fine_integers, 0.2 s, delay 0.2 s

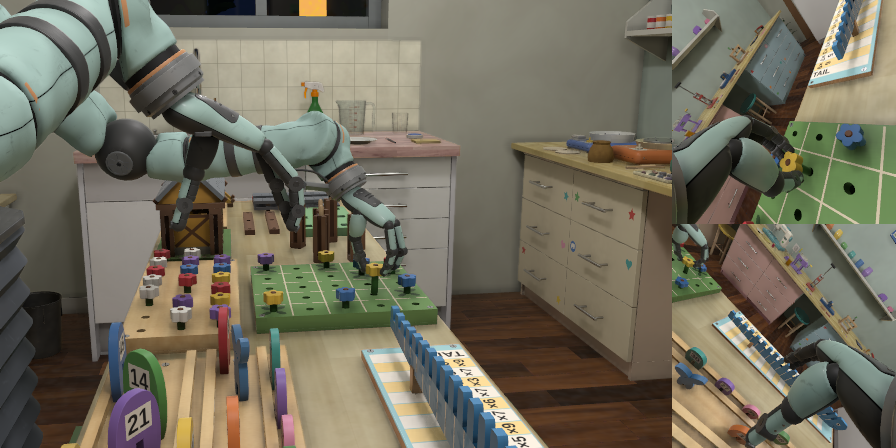R 430 -183 198, 0 0 -100, 100 0 0, 81, tips 13 -10 103, 18 89 104, 3 90 105. L 633 173 43, 0 0 -100, -83 56 0, 20, tips 13 -23 104, 20 -56 105, 6 -56 105. Base. Camera 424 -813 334, 15 96 -22, 99 -15 0
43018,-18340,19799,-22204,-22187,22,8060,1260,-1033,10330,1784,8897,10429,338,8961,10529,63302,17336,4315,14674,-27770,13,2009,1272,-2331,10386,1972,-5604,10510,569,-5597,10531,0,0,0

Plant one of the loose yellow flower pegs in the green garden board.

43007,-18333,19803,-22204,-22186,20,8060,1258,-1031,10331,1784,8896,10429,337,8961,10529,63332,17377,2455,14546,-27833,-4,540,1333,-3264,10134,1898,-5107,10396,555,-5091,10376,-5,9,1
